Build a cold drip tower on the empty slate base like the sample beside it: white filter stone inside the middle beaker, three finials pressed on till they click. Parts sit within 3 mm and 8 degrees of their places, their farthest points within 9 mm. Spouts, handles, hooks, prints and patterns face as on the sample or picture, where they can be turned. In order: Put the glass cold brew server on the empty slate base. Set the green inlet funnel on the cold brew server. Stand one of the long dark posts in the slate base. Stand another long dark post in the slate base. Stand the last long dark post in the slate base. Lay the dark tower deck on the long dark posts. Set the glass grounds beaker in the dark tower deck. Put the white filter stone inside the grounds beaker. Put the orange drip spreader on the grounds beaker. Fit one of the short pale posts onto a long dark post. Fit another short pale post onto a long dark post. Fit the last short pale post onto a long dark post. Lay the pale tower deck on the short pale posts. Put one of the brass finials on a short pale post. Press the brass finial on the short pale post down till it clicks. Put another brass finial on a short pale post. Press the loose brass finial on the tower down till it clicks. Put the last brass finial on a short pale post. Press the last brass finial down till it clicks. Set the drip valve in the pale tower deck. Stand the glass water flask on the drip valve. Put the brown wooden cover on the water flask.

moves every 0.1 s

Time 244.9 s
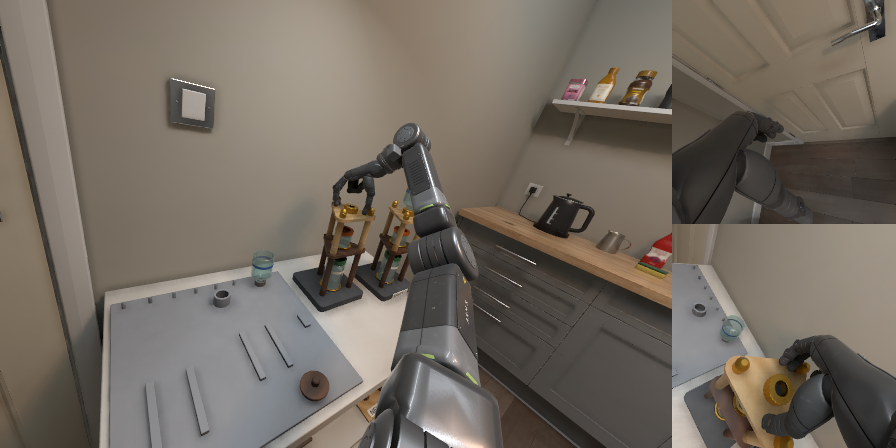C522 R523550418501600499408502539068t515505624i524588625m506588626r490541562l479539557e560543349 L389527251500600500592500461096t515512623i521394624m504394625r487393622l472396602e412531182 E432517

Rr500500502l500500502
hold
Rr500500502
R500493498r500500502l501500501
R500485498
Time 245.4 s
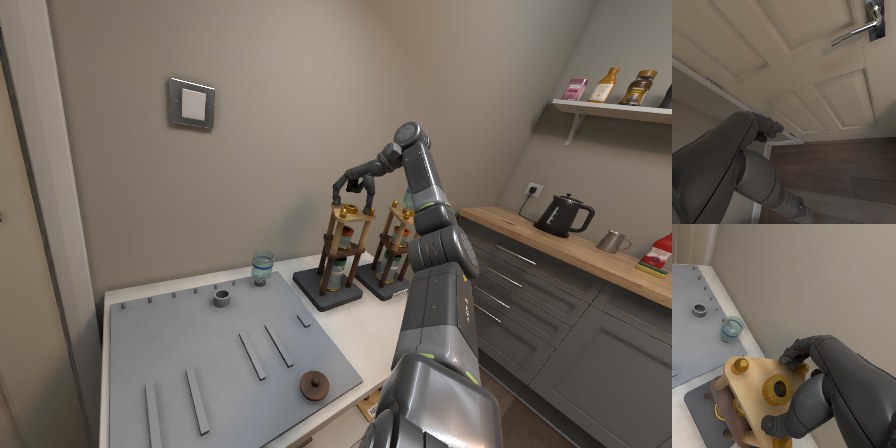C522 R523549418501600499408502539070t515504624i524589625m506589626r490541565l479539559e559542349 L389527251500600500592500461096t515512623i521394624m504394625r487393622l472396602e412531182 E432517

R493479497500504500500r500499501
R483477494500509500500r500499501
R470485492500514500500
R459495490501517500500
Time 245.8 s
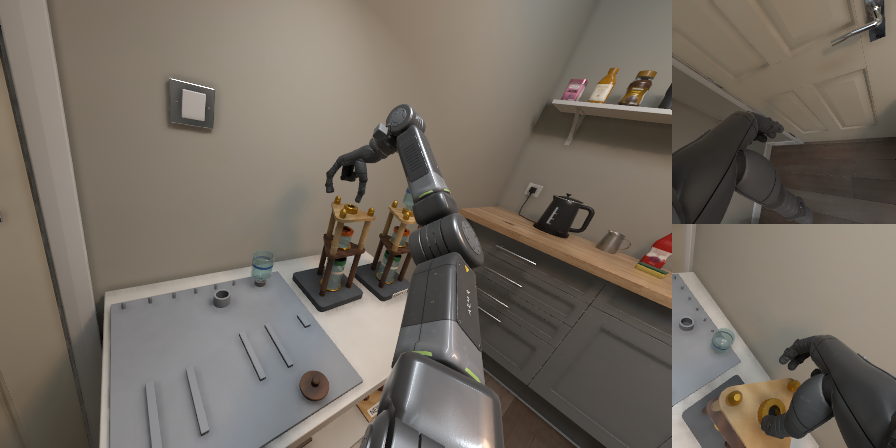C522 R514542416502600499415502552070t515504624i524589625m506589626r490540566l479539559e558537348 L389527251500600500592500461096t515512623i521394624m504394625r487393622l472396602e412531182 E432517

R454506489501518501500
R454513489500519501500
R457519490500519501500
R459523490500518501500
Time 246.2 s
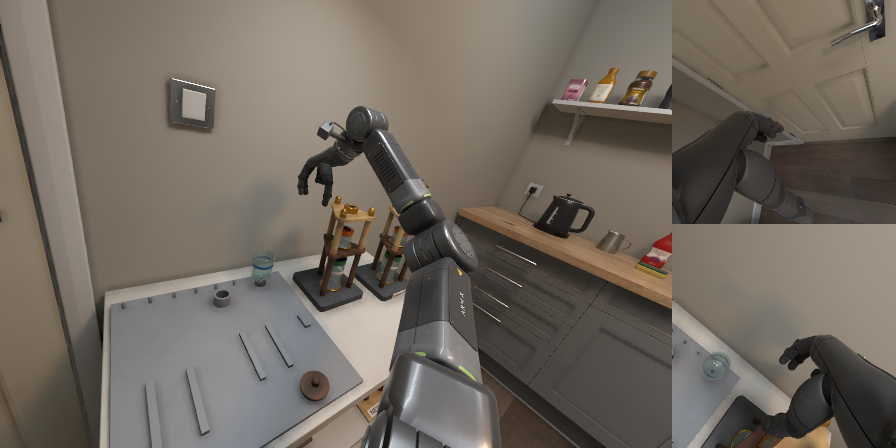C522 R495548412501600499432501573070t515504624i524589625m506589626r490540566l479539559e558541349 L389527251500600500592500461096t515512623i521394624m504394625r487393622l472396602e412531182 E432517

R461527490500518501500
R464530491500519501500
R468534492501519501500
R472538493501519501500
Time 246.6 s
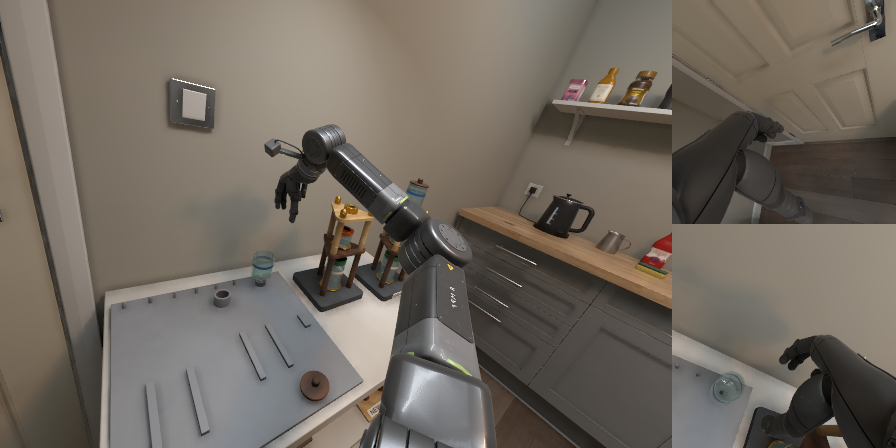C522 R480562409501600500453501589070t515504624i524589625m506589626r490540566l479539559e555542350 L389527251500600500592500461096t515512623i521394624m504394625r487393622l472396602e412531182 E432517

R477541494500518501500
R481543495500518501500
R487541496500517501500
R492538497500516501500
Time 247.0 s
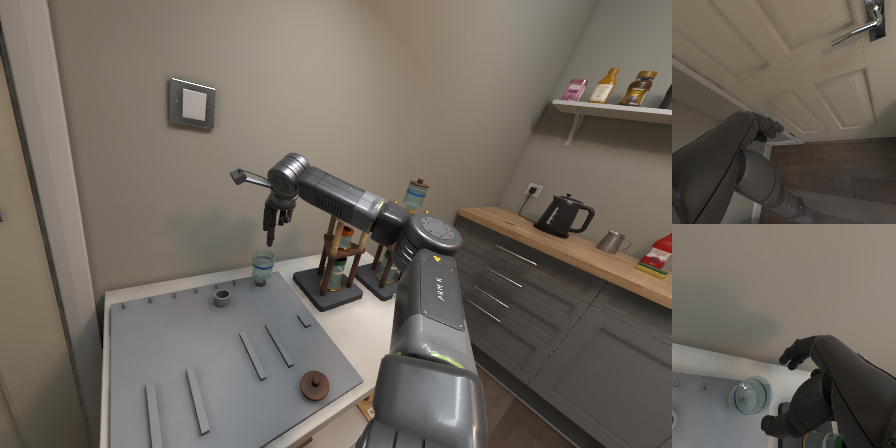C522 R472581407500600500477500597070t515504624i524589625m506589626r490540566l479539559e551540351 L389527251500600500592500461096t515512623i521394624m504394625r487393622l472396602e412531182 E432517

R496528498501512501500
R499519498501508500500
R500509498500504500500
hold
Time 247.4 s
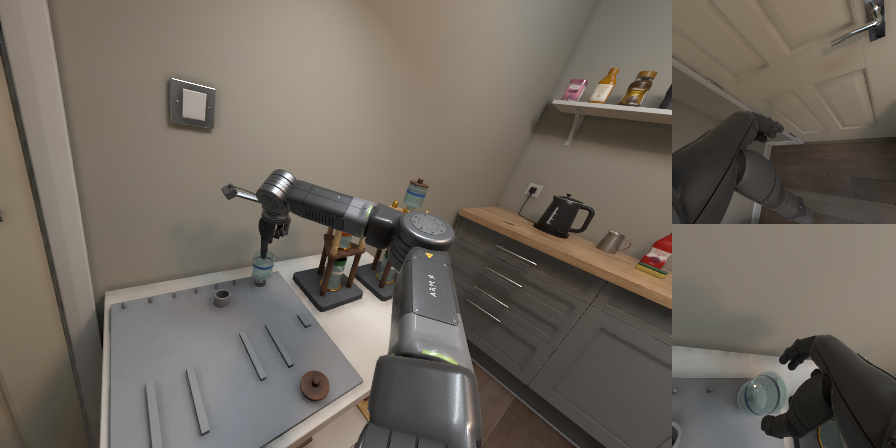C522 R472588407500600500487500599070t515504624i524589625m506589626r490540566l479539559e549540351 L390527251500600500592500461096t515512623i521394624m504394625r487393622l472396602e412531182 E432517

R501499499
hold
hold
R501502499
R501508498
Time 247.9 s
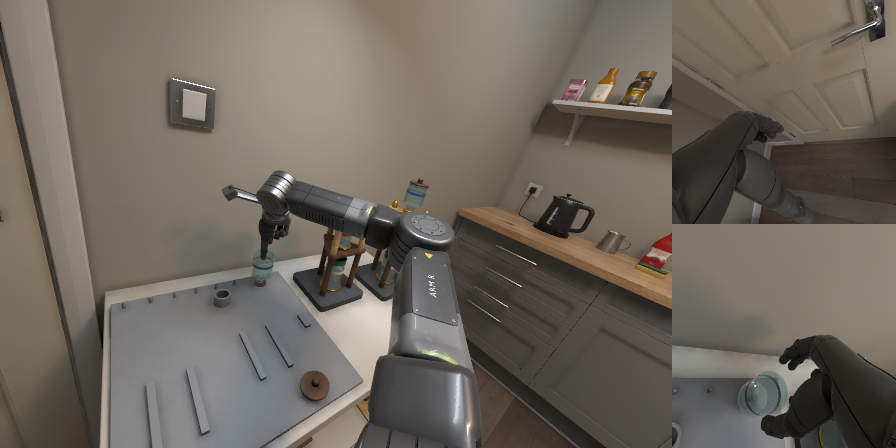C522 R472590407500600500487500599070t515504624i524589625m506589626r490540566l479539559e549540352 L389527251500600500592500461096t515512623i521394624m504394625r487393622l472396602e412531182 E432517

R501514498
R501517499
R501515499
R501511499
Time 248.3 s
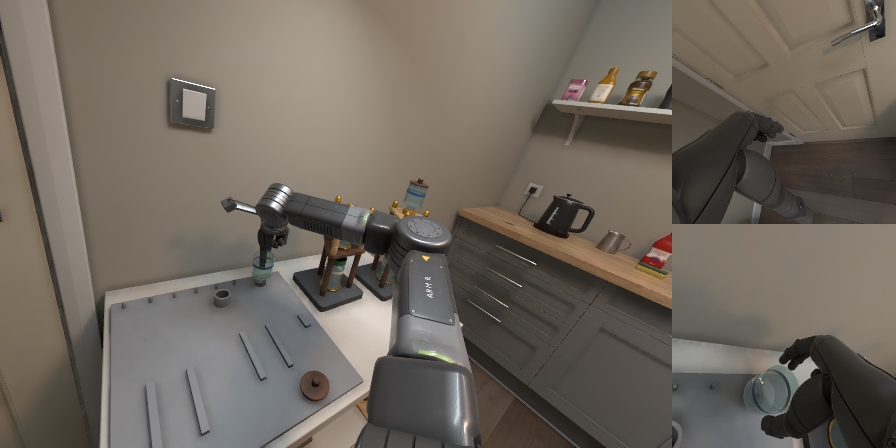C522 R472597407500600500487500599070t515504624i524589625m506589626r490540566l479539559e549542352 L389527251500600500592500461096t515512623i521394624m504394625r487393622l472396602e412531182 E432517

R501505499
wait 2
Rt500502500i500499500m500499500
Rt500505500i500495500m500495500
Rt500505500
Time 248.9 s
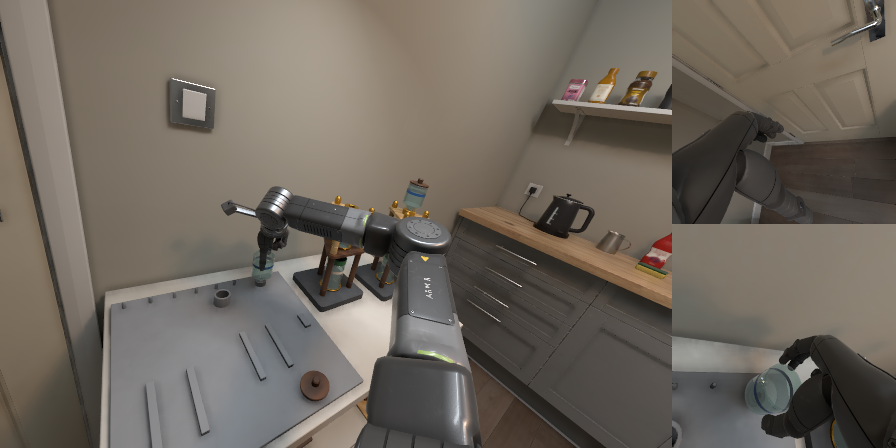C522 R472598407500600500487500599066t515506624i524587625m506588626r490540566l479539559e549542352 L389527251500600500592500461096t515512623i521394624m504394625r487393622l472396602e412531182 E432517

Rt500505500i500495500m500495500
Rt500505500i500495500m500495500
Rt500505500i500495500m500495500
Rt500504500i500495500m500495500
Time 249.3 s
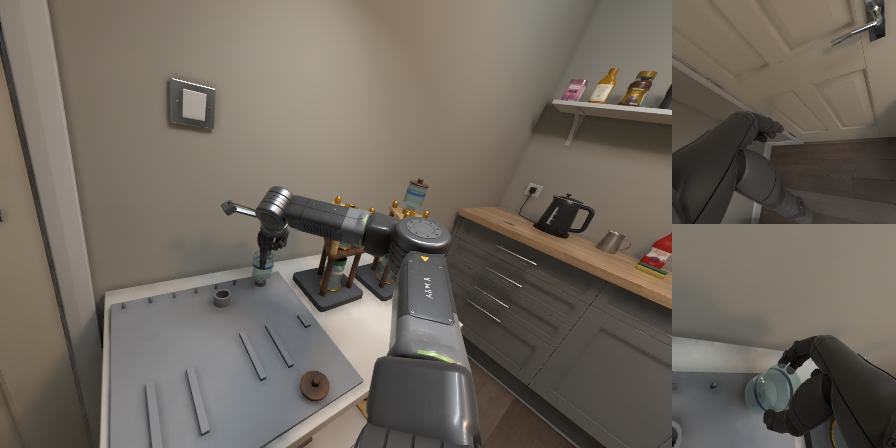C522 R472598407500600500487500599055t515511624i524581625m506581626r490540566l479539559e549542352 L389527251500600500592500461096t515512623i521394624m504394625r487393622l472396602e412531182 E432517

Rt500502500i500499500m500499499
Rt501512499i499495500m500495499r500500498l500500499
Rt501523497i499491499m500490498r500500497l500500497
Rt502527495i499487498m500488497r500500497
R500492498m500487497r500500497l501500497
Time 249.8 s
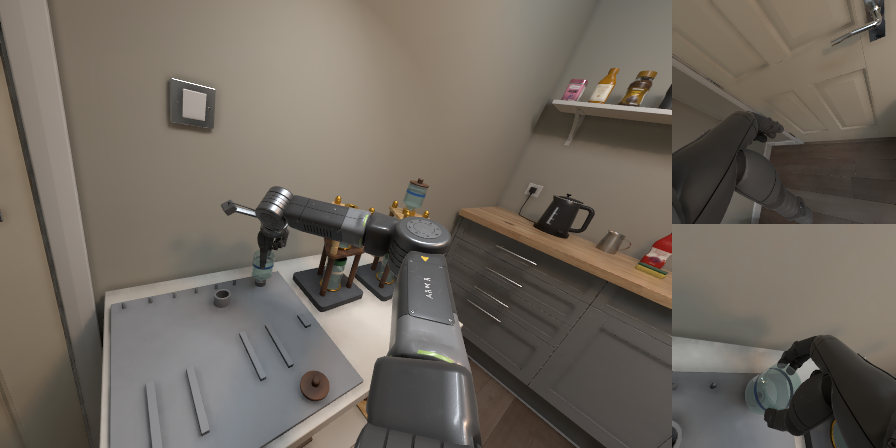C522 R472598407500600500487500599052t515514624i524580625m506580625r490540563l479539557e549542352 L389527251500600500592500461096t515512623i521394624m504394625r487393622l472396602e412531182 E432517

R500484498t502527495i498485498m499485497r500500497
R501473499r500500497l501501498
R502466499r500500497l500500498e500496499
R503458499e500492498
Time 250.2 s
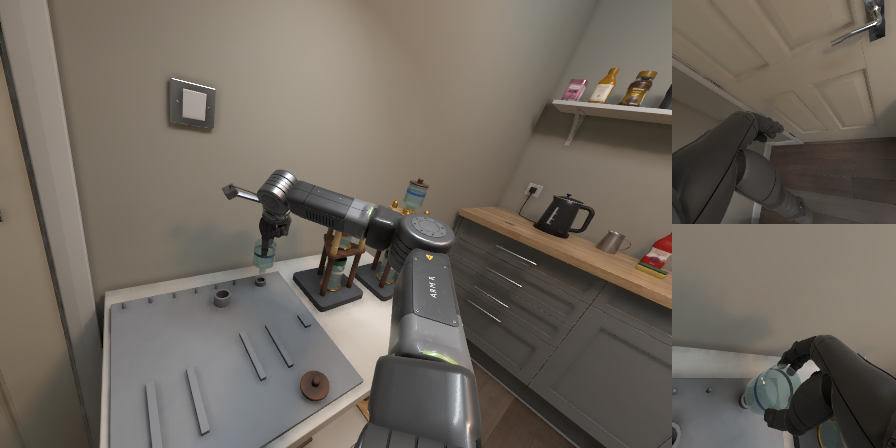C522 R472586407500600500487500599051t515513624i524579625m505579626r490540560l479540554e549541352 L390527251500600500592500461096t515512623i521394624m504394625r487393622l472396602e412531182 E432517

R506452499i499486498m501487497r500501497l500500498
R509446500
R512446501
R516447502r499501499l500501499
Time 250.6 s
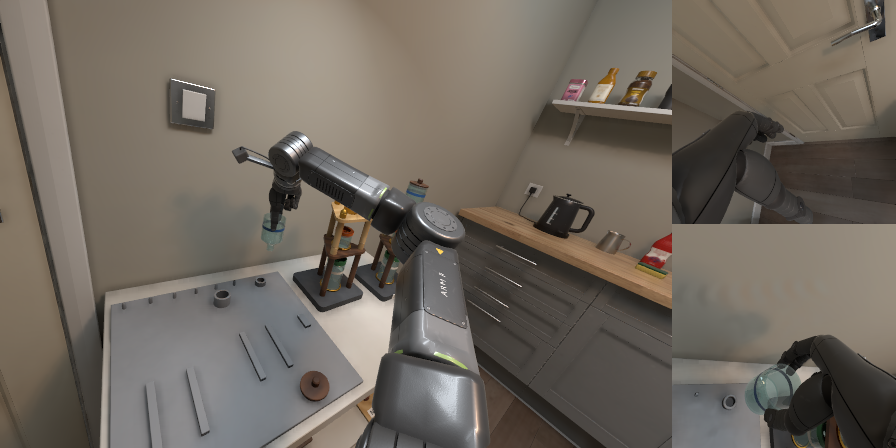C522 R476565408500600500487500599051t515513624i525579625m506580626r490541557l479540552e549535350 L389527251500600500592500461096t515512623i521394624m504394625r487393622l472396602e412531182 E432517

R520448502
R524450503
R527452504r500501499l500501499
R531455505
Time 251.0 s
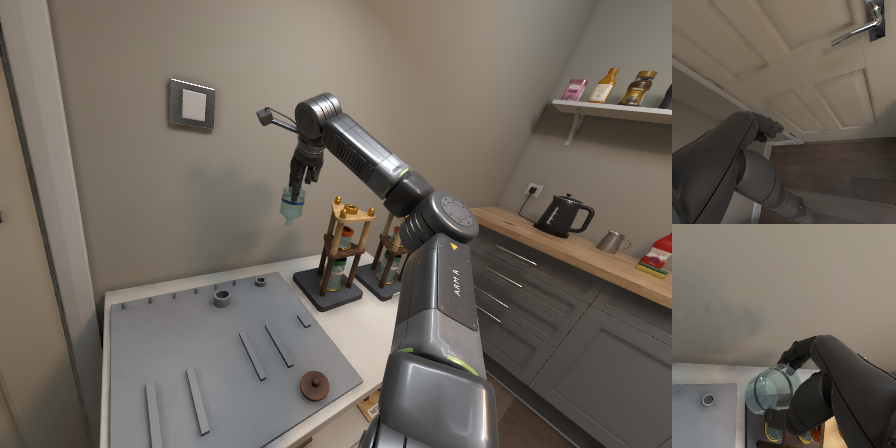C522 R486545410500600500487500599051t515513624i525579625m507580626r490542556l478541551e551529347 L389527251500600500592500461096t515512623i521394624m504394625r487393622l472396602e412531182 E432517

R535458505
R539462506
R542464507
R545468507
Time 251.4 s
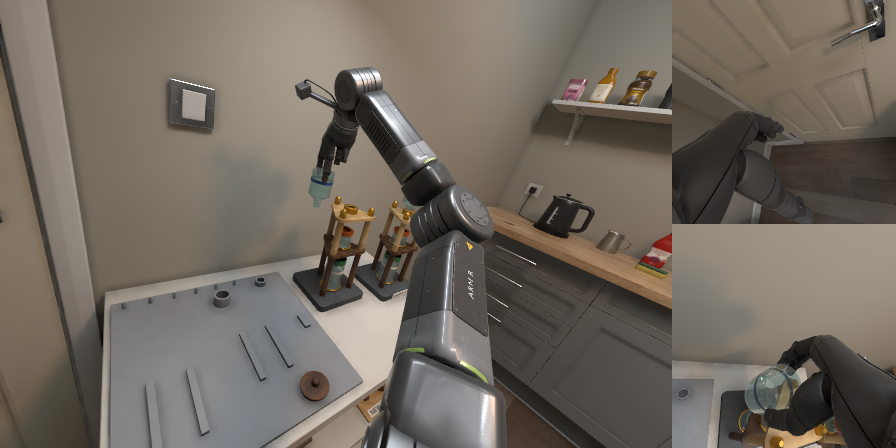C522 R503530413500600500487500599051t515513624i525579625m507580626r490542556l478542551e554525345 L389527251500600500592500461096t515512623i521394624m504394625r487393622l472396602e412531182 E432517

R547473507
R545481507
R542488507
R531496505
